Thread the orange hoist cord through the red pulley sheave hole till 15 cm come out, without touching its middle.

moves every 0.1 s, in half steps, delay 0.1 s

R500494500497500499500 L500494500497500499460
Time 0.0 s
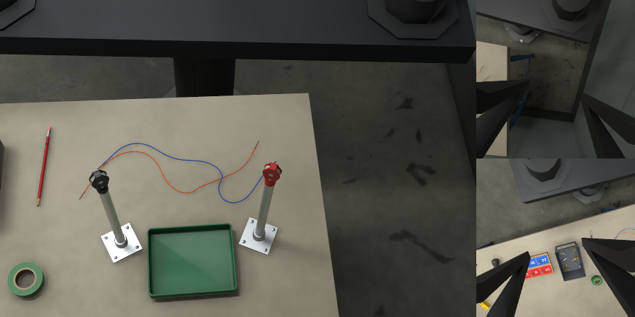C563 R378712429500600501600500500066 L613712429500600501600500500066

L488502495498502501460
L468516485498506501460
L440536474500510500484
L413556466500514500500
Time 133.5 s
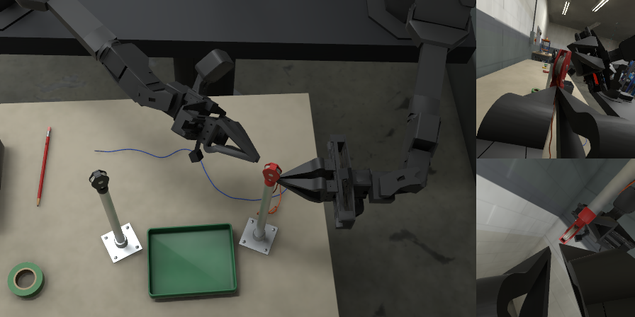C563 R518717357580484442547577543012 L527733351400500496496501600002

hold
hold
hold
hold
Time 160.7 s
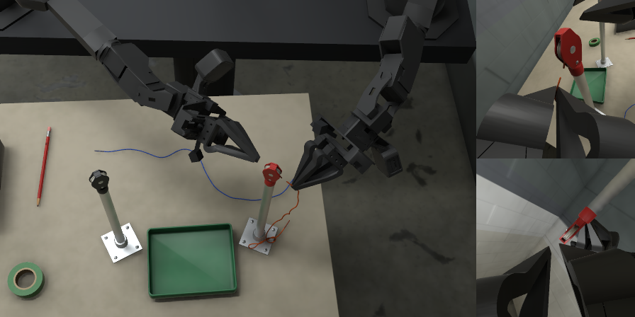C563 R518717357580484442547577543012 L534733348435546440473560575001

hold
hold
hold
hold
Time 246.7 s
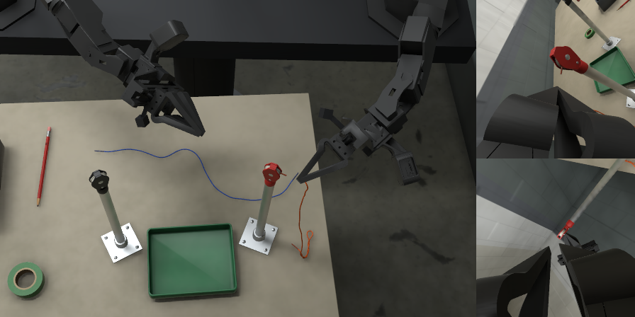C563 R498720369578503438539576552012 L536725347427535441510591541000

hold
hold
hold
hold
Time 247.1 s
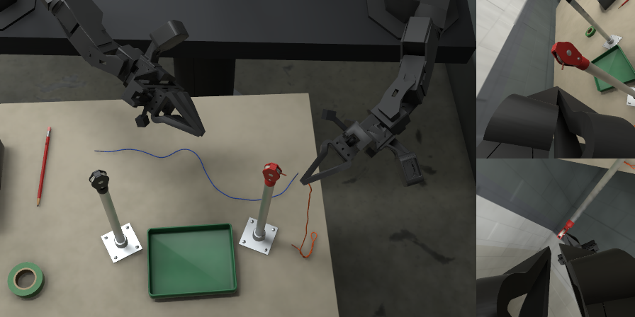C563 R498720369578503438539576552012 L537725346428535440510591541000

hold
hold
hold
hold
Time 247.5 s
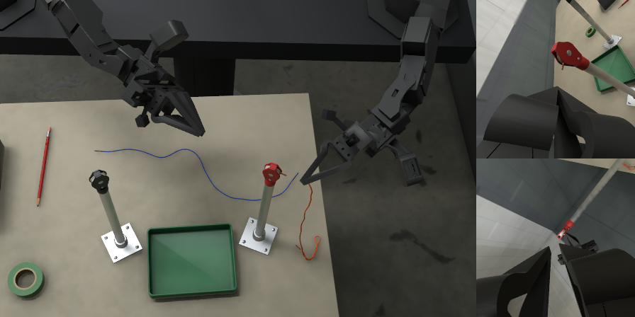C563 R498720369578503438539576552012 L537725346428535440510591541000

hold
hold
hold
hold
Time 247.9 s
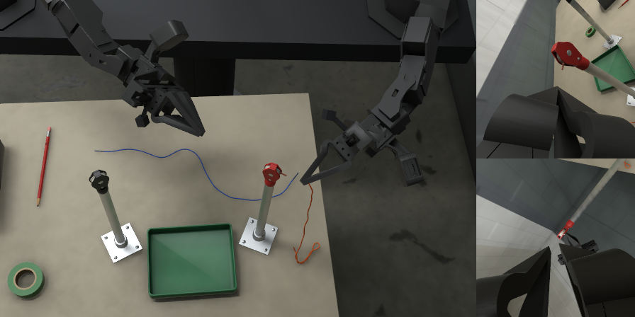C563 R498720369578503438539576552012 L537725346428535440510591541000

hold
hold
hold
hold
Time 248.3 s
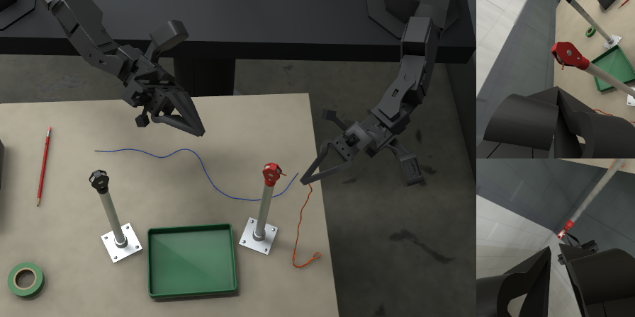C563 R498720369578503438539576552012 L537725346428535440510591541000

hold
hold
hold
hold
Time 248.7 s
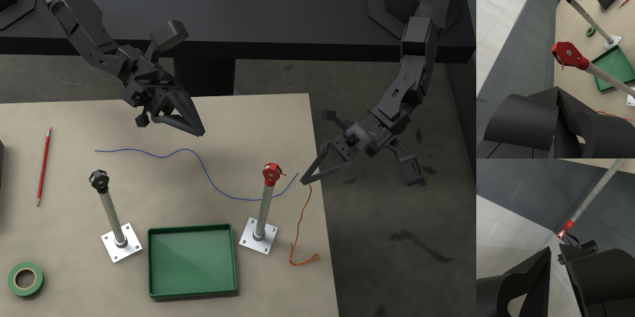C563 R498720369578503438539576552012 L537725346428535440510591541000

hold
hold
hold
hold
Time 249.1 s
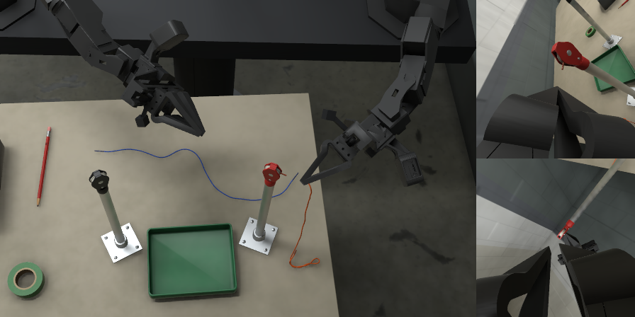C563 R498720369578503438539576552012 L537725346428535440510591541000

hold
hold
hold
hold
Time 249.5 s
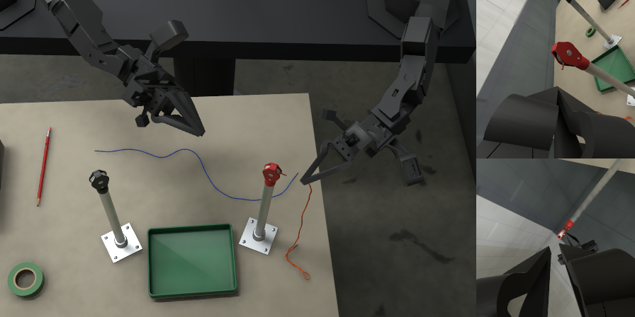C563 R498720369578503438539576552012 L537725346428535440510591541000

hold
hold
hold
hold
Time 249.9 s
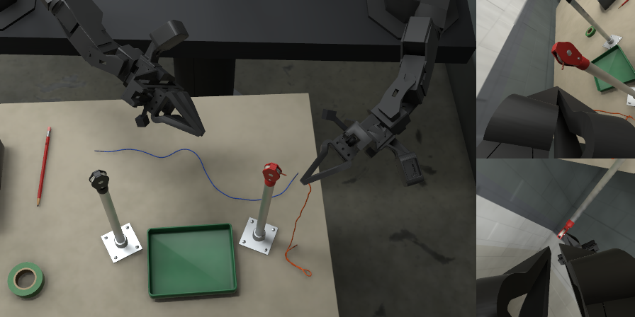C563 R498720369578503438539576552012 L537725346428535440510591541000

hold
hold
hold
hold
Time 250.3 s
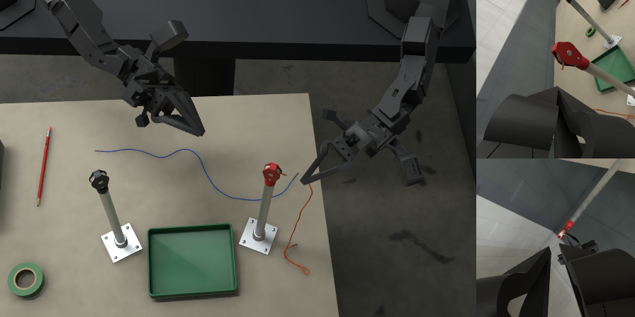C563 R498720369578503438539576552012 L537725346428535440510591541000

hold
hold
hold
hold
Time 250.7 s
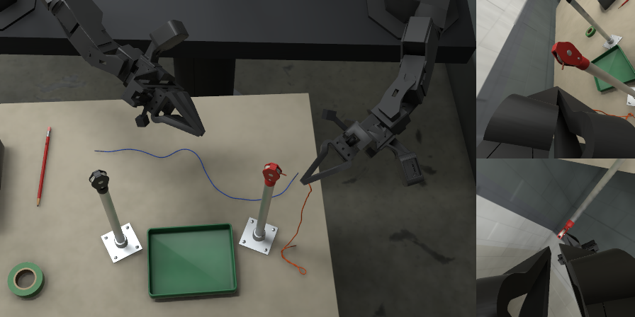C563 R498720369578503438539576552012 L537725346428535440510591541000

hold
hold
hold
hold
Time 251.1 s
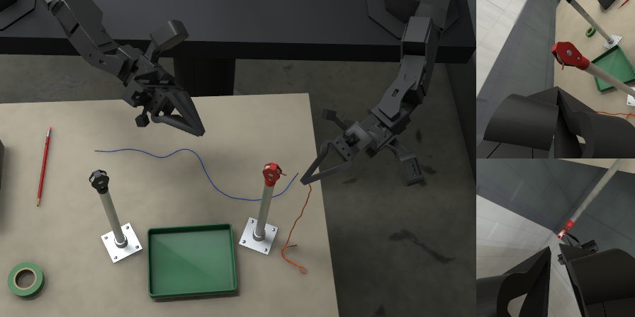C563 R498720369578503438539576552012 L537725346428535440510591541000

hold
hold
hold
L562464471492486502500
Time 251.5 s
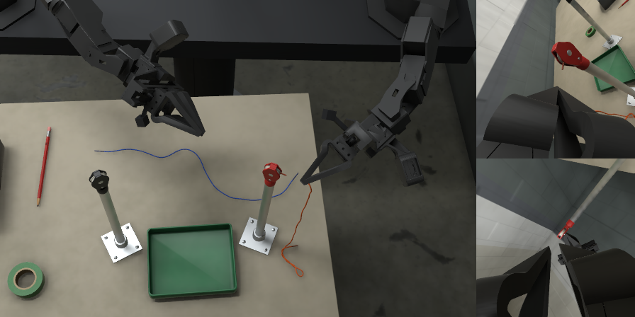C563 R498720369578503438539576552012 L537725346428535440510591541000

L549464477493488504500
L532466484496490505500
L516470492496494505500
L508478494497494504500
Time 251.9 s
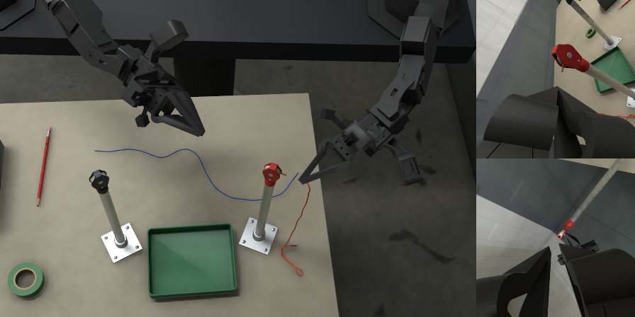C563 R498720369578503438539576552012 L535725347427534441509591542000

L503486492496496502500
L500490491496494502500
L497492490
L499488489496492502500
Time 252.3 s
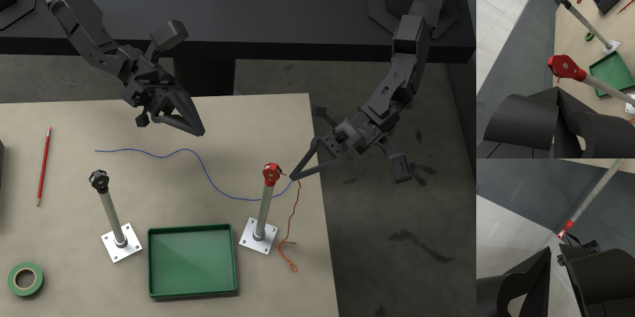C563 R498720369578503438539576552012 L532725348427534441509591541000

L499484489
hold
L504480491494496501500
hold
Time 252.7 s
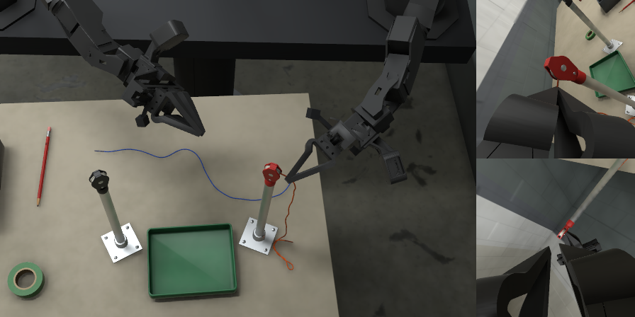C563 R498720369578503438539576552012 L531726348428535440508590542000

hold
hold
hold
hold
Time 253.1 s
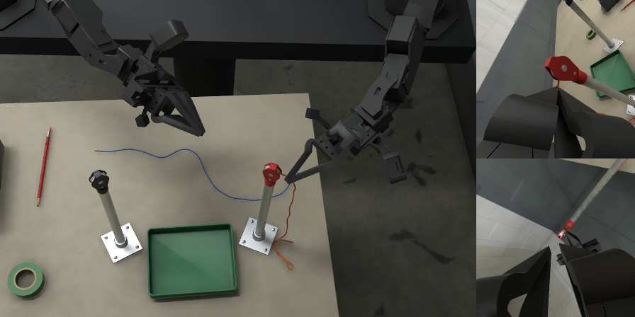C563 R498720369578503438539576552012 L531726347428534439508591542000

hold
hold
hold
hold
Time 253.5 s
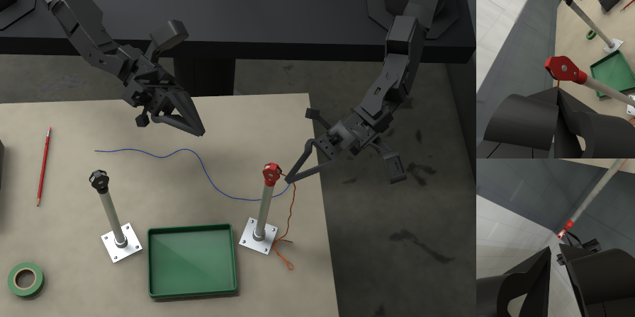C563 R498720369578503438539576552012 L531726347428534439508591542000

L504478495495498503510
L500476496495498503508
L493476499496498505500
L487474502498498505500
